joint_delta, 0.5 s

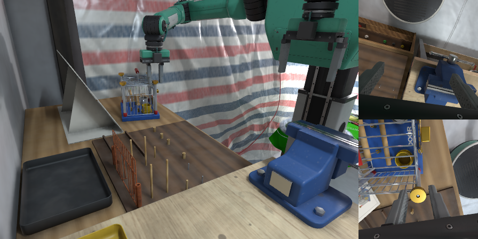R joints 60 83 -73 121 -100 81 143, 434 -437 167, 0 0 -100, -97 26 0, 34. L joints 86 34 -81 142 -87 97 -72, 323 100 283, 0 0 -100, 0 100 0, 110. Torso joints 749. Base. Camera 911 373 387, -55 -74 -39, -81 59 2

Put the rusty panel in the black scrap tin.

R542433538492522582358494 L500501500499500500498500 B500500500
